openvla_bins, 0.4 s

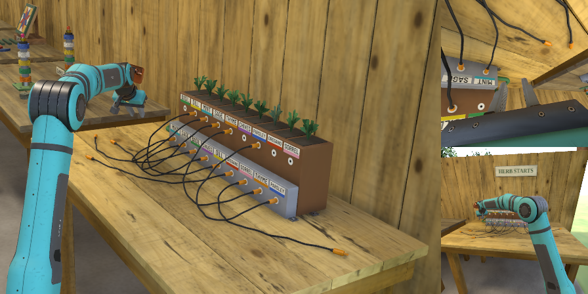R -309 -126 2079, 14 52 84, -96 -12 24, 30. Base. Camera 1547, 5 -94 -32

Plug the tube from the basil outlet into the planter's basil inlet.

69 141 173 130 93 116 70 128 128 128
